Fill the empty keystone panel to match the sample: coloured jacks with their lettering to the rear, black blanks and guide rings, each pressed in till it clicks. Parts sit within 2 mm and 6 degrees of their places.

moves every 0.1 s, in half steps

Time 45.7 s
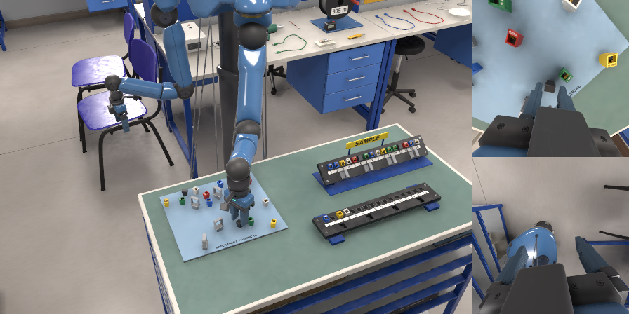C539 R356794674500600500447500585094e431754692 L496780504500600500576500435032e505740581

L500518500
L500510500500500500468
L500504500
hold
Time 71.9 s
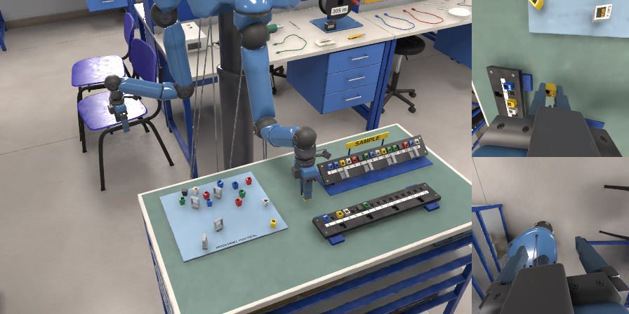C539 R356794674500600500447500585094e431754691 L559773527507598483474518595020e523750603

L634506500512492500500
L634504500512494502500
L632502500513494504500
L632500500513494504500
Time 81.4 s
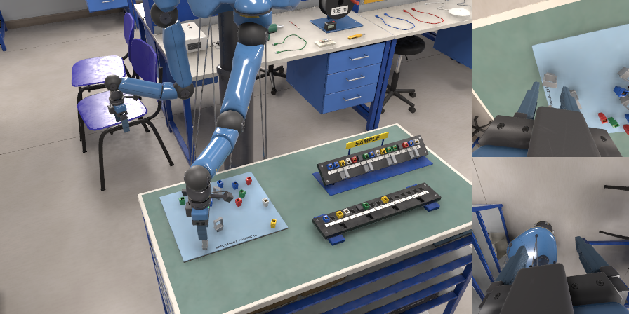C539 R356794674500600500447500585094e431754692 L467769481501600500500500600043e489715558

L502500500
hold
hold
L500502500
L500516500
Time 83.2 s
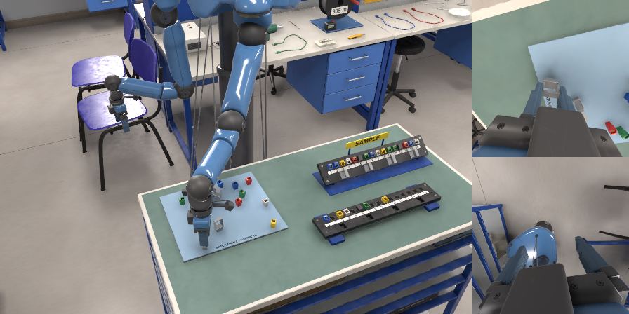C539 R356794674500600500447500585094e431754692 L467777481500600500501500600031e490715558

L500492500
L502488500
L512488500
L530490501500498500500
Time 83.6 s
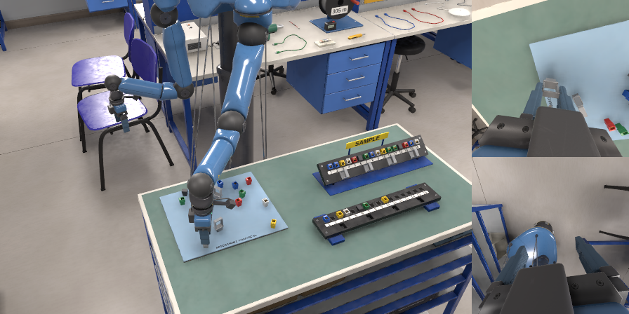C539 R356794674500600500447500585094e431754691 L469775481500600500501500600031e490715558

L557490502500496500500
L585492503500494500500
L605492505500492500500
L617492507500490500500
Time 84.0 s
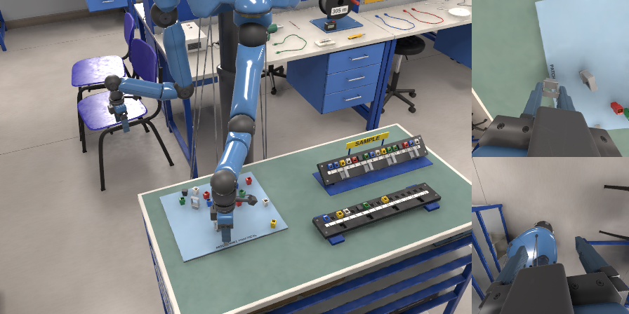C539 R356794674500600500447500585094e431754691 L488773482500600499496501600031e499721561

L623492508500490500500
L623492508500490498500
L622494510500490498500
L622492512500490500500
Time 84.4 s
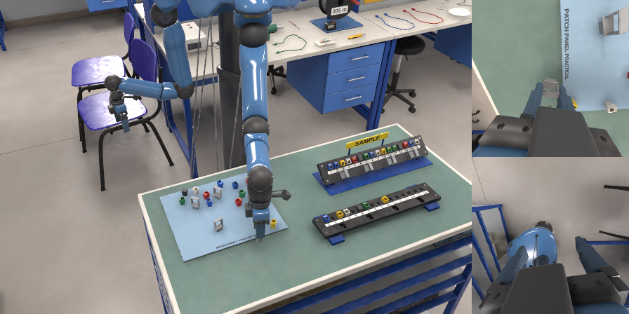C539 R356794674500600500447500585094e431754691 L515772484500600499488501599031e511725563

L621492514500490500500
L621494516502490498500
L621494518500490498500
L621492518500492500500
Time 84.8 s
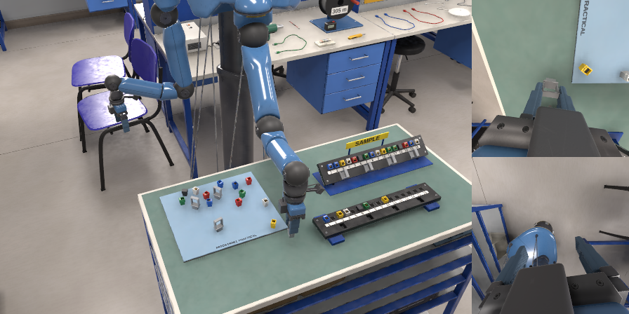C539 R356794674500600500447500585094e431754691 L539770487500600500481500598031e524725565

L620494522500492500500
L620494524500490498500
L619494526500490498500
L619496528500490500500
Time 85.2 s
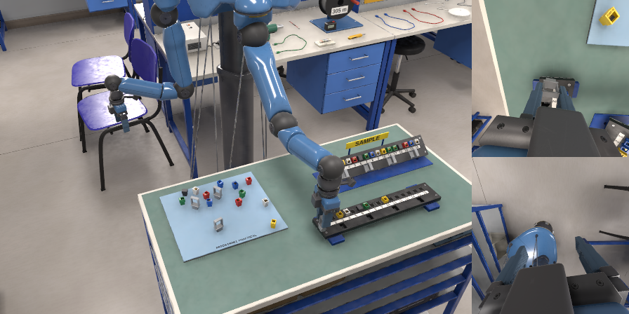C539 R356794674500600500447500585094e431754691 L569769493500600500474500597031e536722566

L618498532500490500500
L618496534498490498500
L615498539500490498500
L610498541500490500500
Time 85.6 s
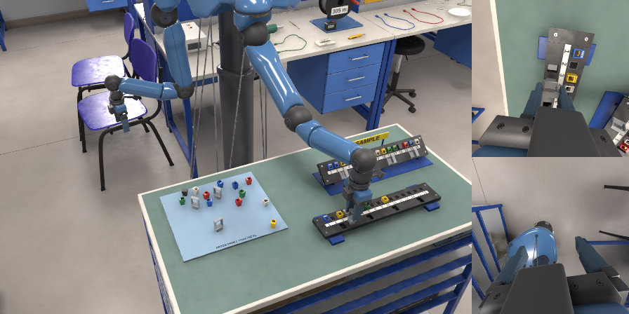C539 R356794674500600500447500585094e431754691 L594769501500600500467500594031e549717568

L593498537500492500500
L573498532500494498500
L547498521500496498500
L528498513
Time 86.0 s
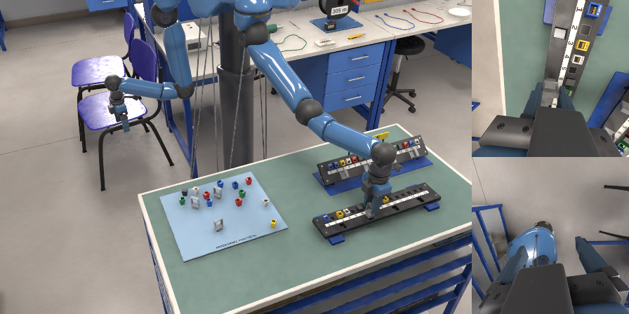C539 R356793674500600500447500585094e431754691 L608769507500600500463500593031e558712569

L511500506
hold
hold
L500502500
L500506502
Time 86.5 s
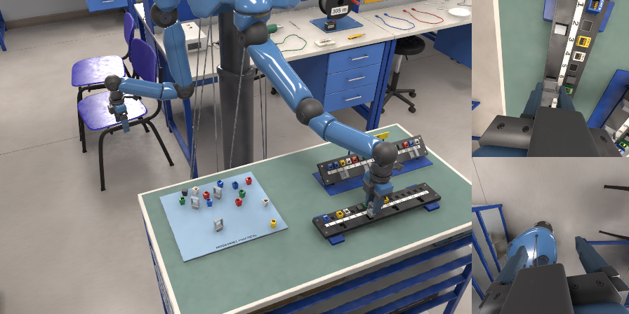C539 R356794674500600500447500585094e431754692 L609769507500600500463500593031e559711570

L500510502
L500510500498498500500
L500510500
L500510500500500500500
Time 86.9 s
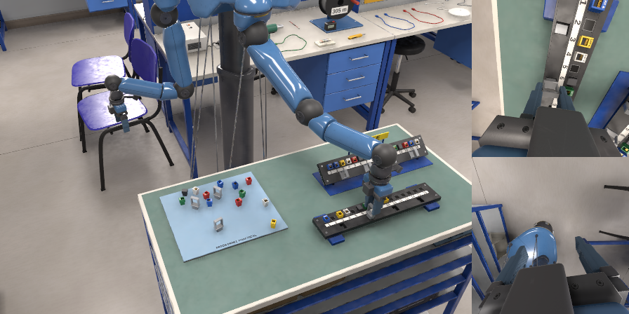C539 R356794674500600500447500585094e431754691 L609772507500600499462501593031e559712570

L500512500
L498512500
L498510500
L500510500
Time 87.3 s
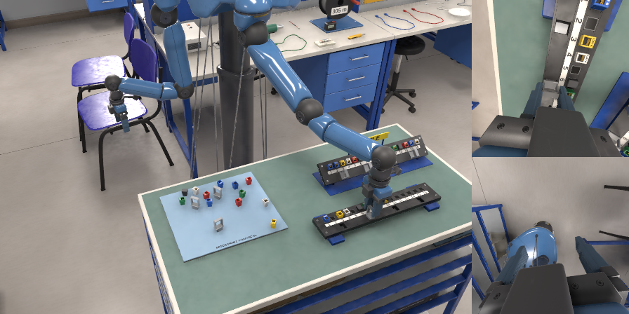C539 R356794674500600500447500585094e431754691 L609774508500600500462500593031e559712570

L500512500
L500512500
L498518500
L498522500
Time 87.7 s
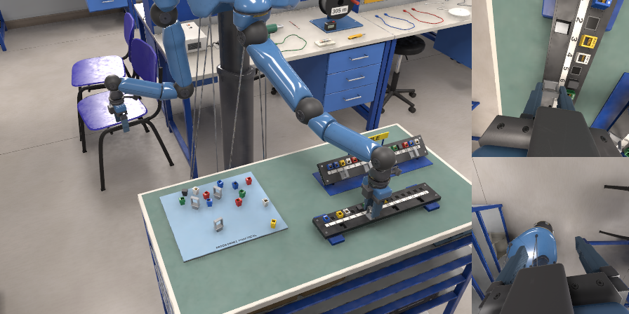C539 R355794674500600500447500585094e431754692 L609775508501600499462501593031e559711570

L500528500
L503504496500500500500
L500504498500500500500
hold
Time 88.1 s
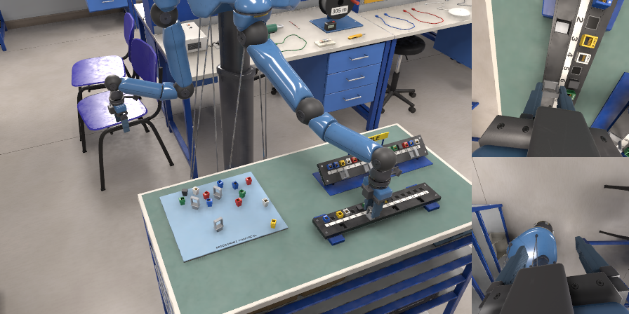C539 R356794674500600500447500585094e431754692 L609775508500600500462500593031e559711570

hold
hold
hold
L498500500
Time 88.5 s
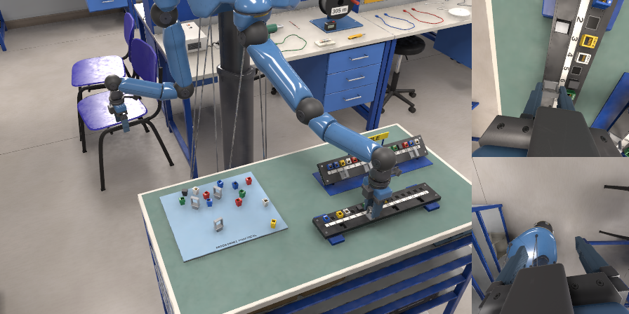C539 R356794674500600500447500585094e431754692 L609775508500600500462500593031e559711570

L498496500
L498494500
hold
hold
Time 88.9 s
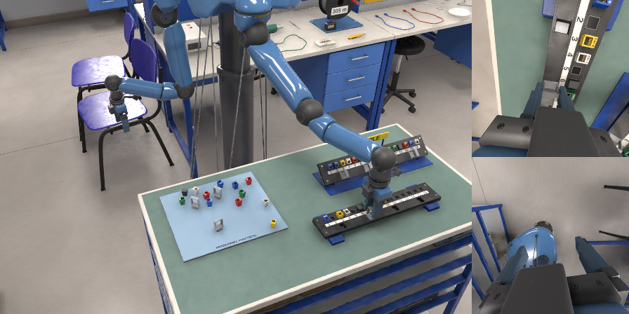C539 R356793674500600500447500585094e431754691 L609775508500600500462500593031e559712570

L498498502
hold
hold
hold
L498498502500500500510
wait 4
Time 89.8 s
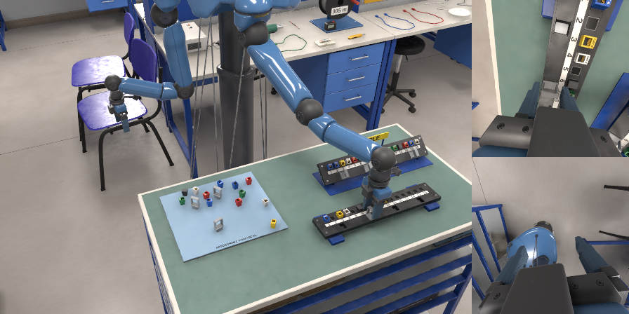C539 R356794674500600500447500585094e431754692 L609775508500600500462500593041e559712570

hold
L502490500
L500470498
L494456499
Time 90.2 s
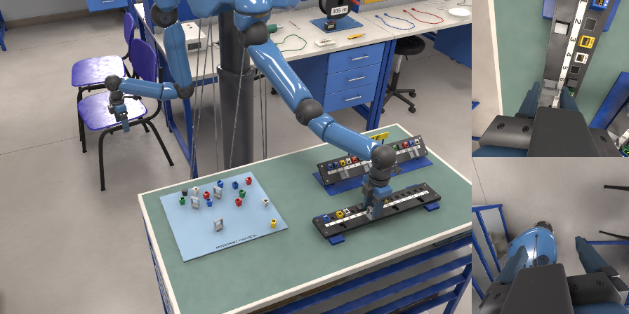C539 R356794674500600500447500585094e431754692 L609772508500600500462500593041e559712570

L482460501500496500500
L463472503500492500491
L436482503496486499500
L410490502494482497500
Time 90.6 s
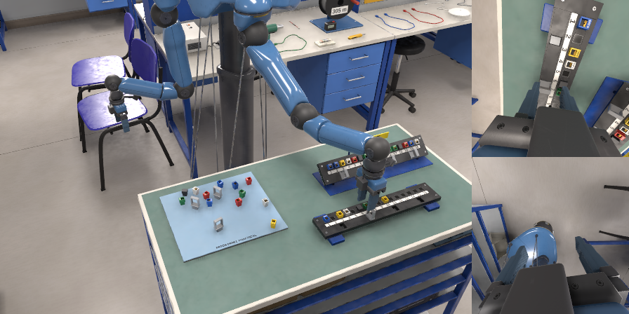C539 R356794674500600500447500585094e431754692 L601765508501600498457502590041e554719572

L392496502492478497500
L379500504488474498500
L375504504486474497500
L375508504488474500500
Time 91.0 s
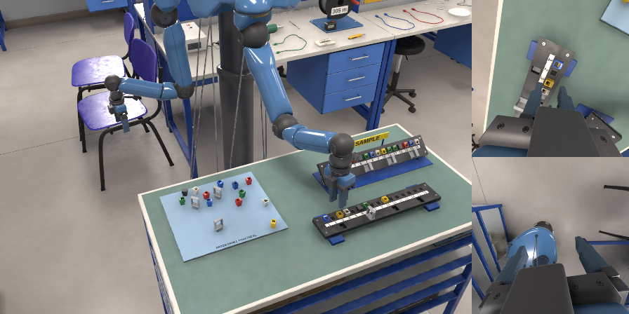C539 R356794674500600500447500585094e431754691 L579764508505600491443510582032e538735580

L375510504489474504500
L375512504491474504500
L375512506493474507500
L375510506494474509500
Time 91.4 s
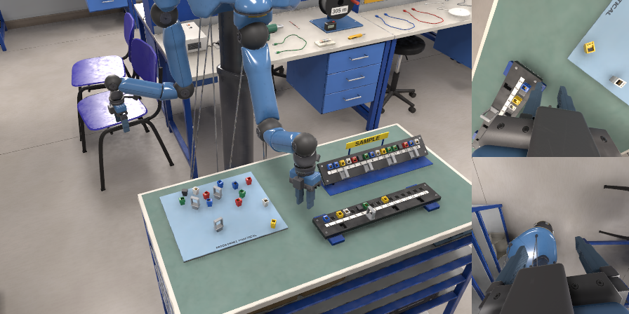C539 R356794674500600500447500585094e431754692 L549767510506599484426515566032e524743588

L375510506496474509500
L375510505498476510500
L375510507500476512500
L375508507500474512500
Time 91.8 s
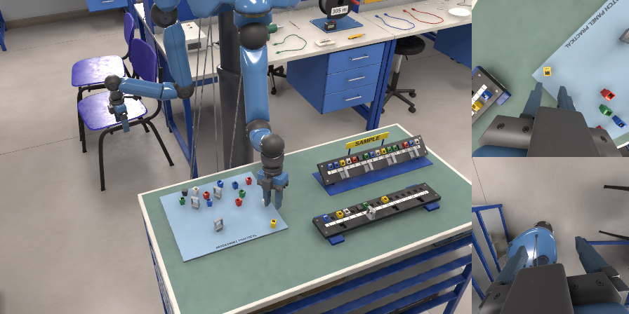C539 R356794674500600500447500585094e431754692 L521769511502598482414511550032e514746593

L375506506500474510500
L375506506502476511500
L375506507502476511500
L375504507504476511500
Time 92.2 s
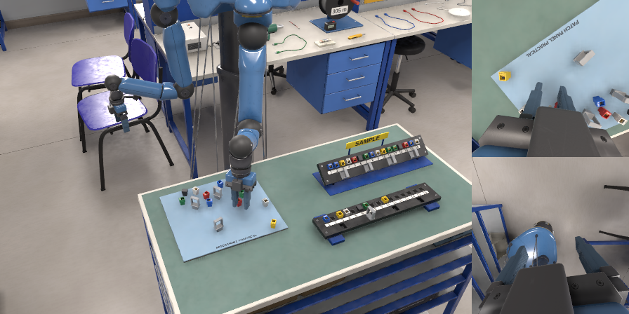C539 R356794674500600500447500585094e431754692 L494770512498599483406504533032e505747594

L377502508504476509500
L377502508506474509500
L375500507507474507500
L377500508507474505500
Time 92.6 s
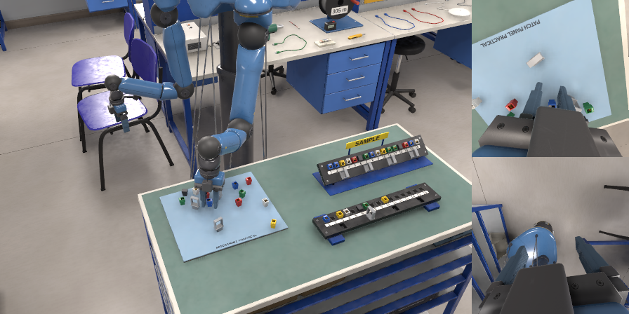C539 R356794674500600500447500585094e431754692 L467771514496599487401498514032e495744590

L377500508509474504500
L385498507510476502500
L405498507510480500500
L430498505511486498500
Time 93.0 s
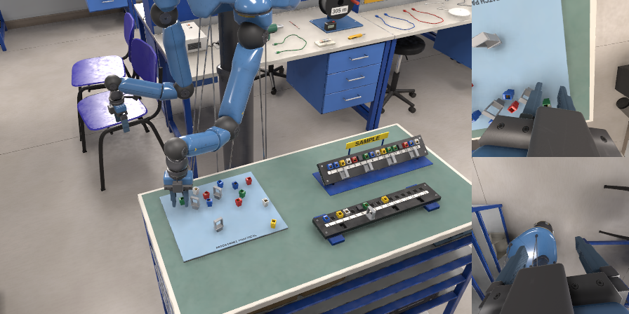C539 R355794674500600500447500585094e431754692 L442771516497600494400497495032e483737585

L457498504511492496500
L477498504509494496500
L491498502
hold
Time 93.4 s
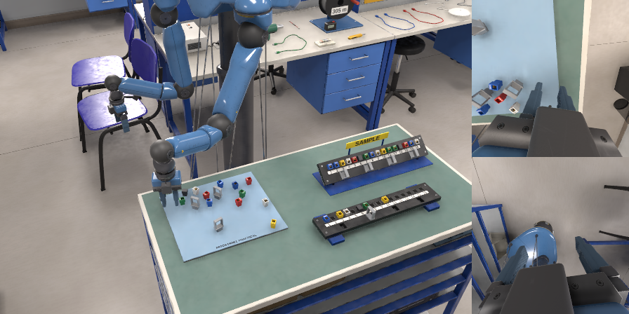C539 R356794674500600500447500585094e431754691 L435770517500600500400500490032e478733581

L500500500
hold
B498501500
B492506500
B482513499
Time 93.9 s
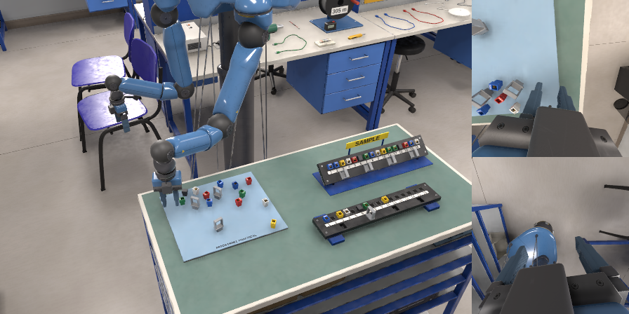C539 R356794674500600500447500585094e433754692 L436771517501600500400501490032e480733582

B472521499
L511494504 B465526499
B461528498
B461528498
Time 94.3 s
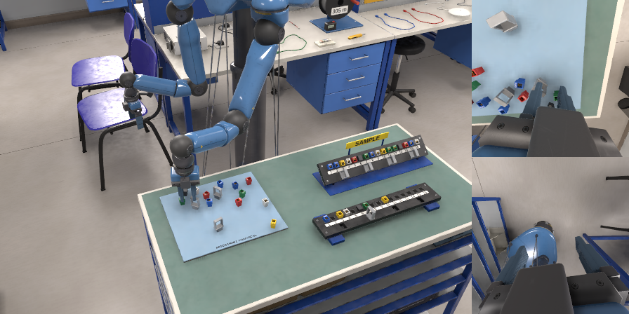C539 R374793681500600500447500585094e449754699 L453770524500600500400500491032e496733588

B465525499
B472521499
B481514499
B491507499
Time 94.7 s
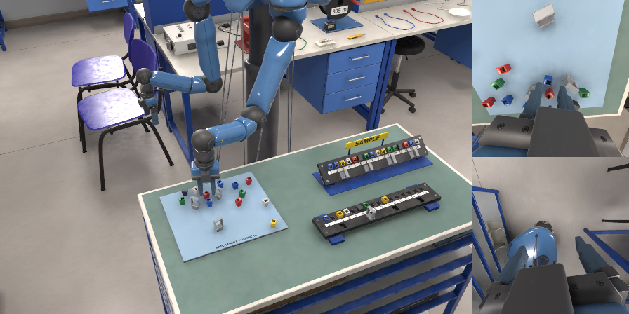C539 R389793688500600500448500585094e464754704 L468770530500600499400500491032e510733594

hold
hold
hold
hold
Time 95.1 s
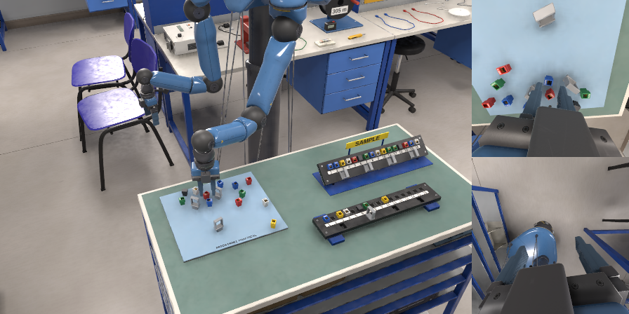C539 R388794687500600500448500585094e465754705 L467771530500600500400500491032e511733594

hold
hold
hold
hold
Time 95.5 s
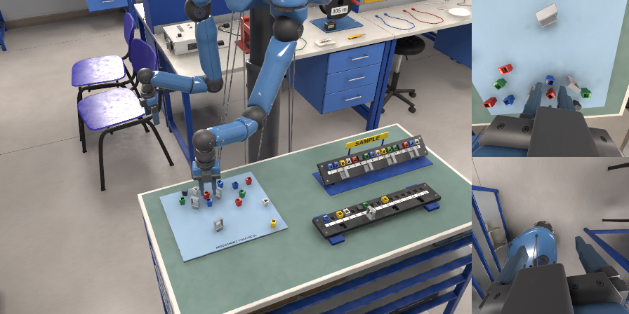C539 R389793688500600500448500585094e465754705 L468770530500600499400500491032e511733594

L500514502500500500497
L501528506500502500500
L501538506
L502538502
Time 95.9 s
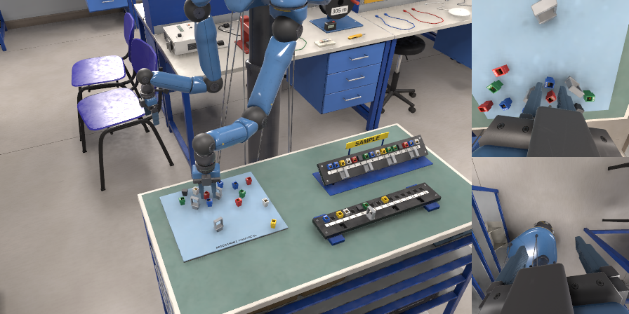C539 R389794688500600500448500585094e465754705 L468776531500600500400500492029e511734595

L502534500
L500528500
L500520500
L500512500500500500471
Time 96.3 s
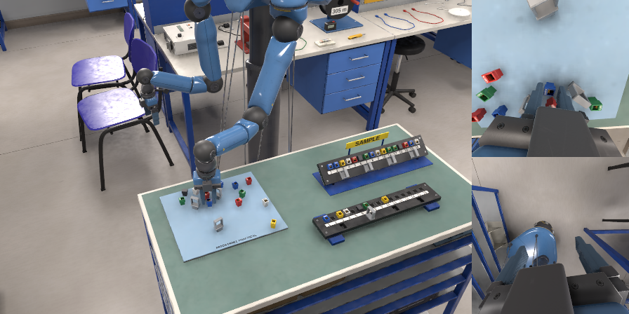C539 R389794687500600500448500585094e465754705 L468782531500600500400500492029e512735596

hold
hold
hold
hold
L500498500
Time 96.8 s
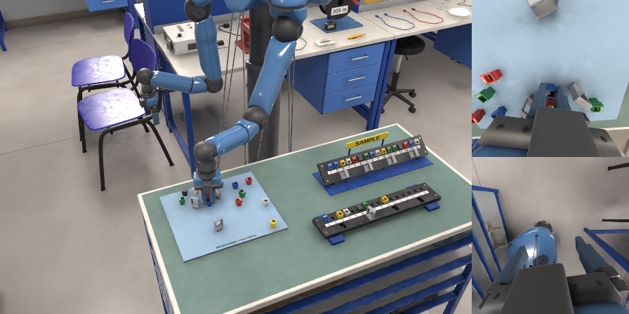C539 R389794688500600500448500585094e465754705 L468783531500600500400500492020e512735596

L500492500
L498476500498500502500
L500462498493500505500
L513454498491494507500
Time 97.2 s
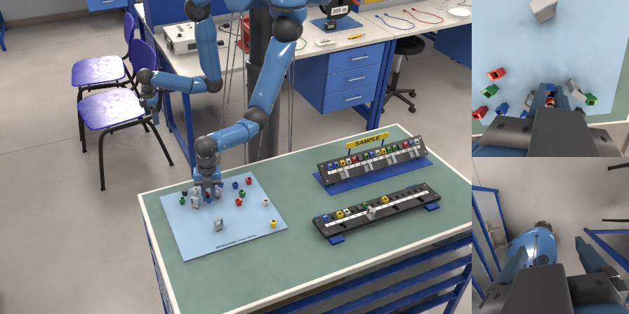C539 R389794687500600500448500585094e465754705 L468777530498600496400497492020e513736597

L531452497488484508500
L560458494488470510500
L587468493488458510500
L611476491490448510500
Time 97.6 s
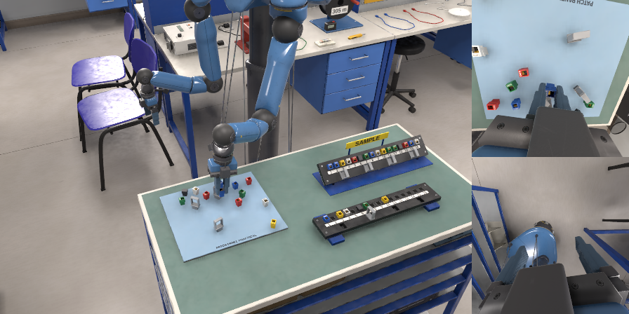C539 R389794688500600500448500585094e465754705 L483768529492599486406488467020e520741601

L628484490494440509500
L632490487499438508500
L631496484499438506500
L631500482501438504500
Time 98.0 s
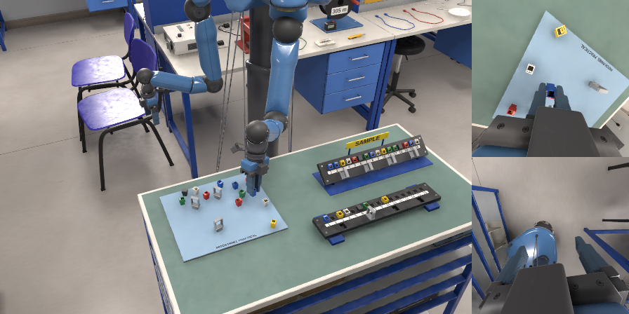C539 R389794688500600500448500585094e465754705 L512766526494598481432482429020e532746605

L632502478503438505500
L630502474501438504500
L631504470501438504500
L630506466503436505500
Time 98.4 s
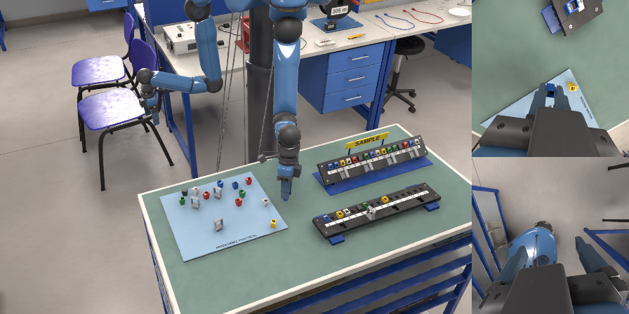C539 R389794688500600500448500585094e465754705 L537767521498598481467481407020e542746604

L626508463505436505500
L623510457509438506500
L618510454511440506500
L599510456513448504500
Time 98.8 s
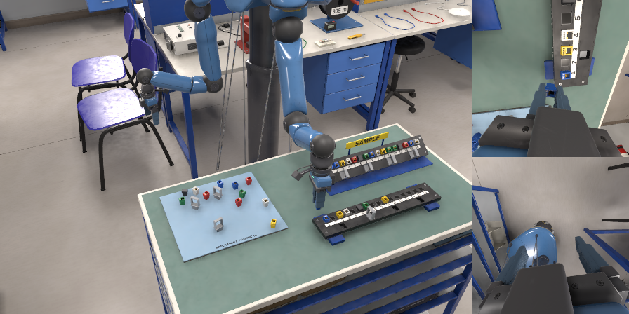C539 R389794688500600500448500585094e465754705 L567769511501599489520489403020e552740593

L575512464514460502500
L549514476514472502500
L527516486514484502500
L511510494508494501500
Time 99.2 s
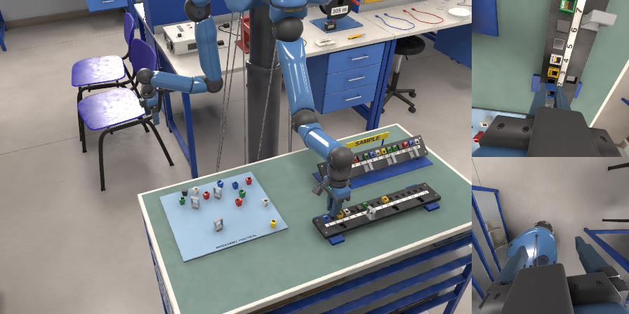C539 R389794687500600500448500585094e465754705 L576773506500600500537500407020e558731583

L502502498502498500500
L498498500
hold
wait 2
L500502500
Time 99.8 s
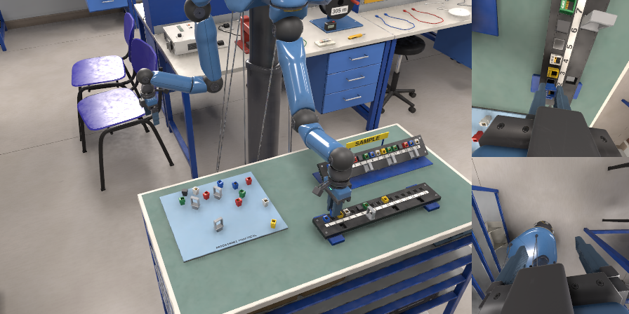C539 R389794688500600500448500585094e465754705 L576773506500600500538500407020e558730582

L502506500
L502510500
L502512500
L500512502
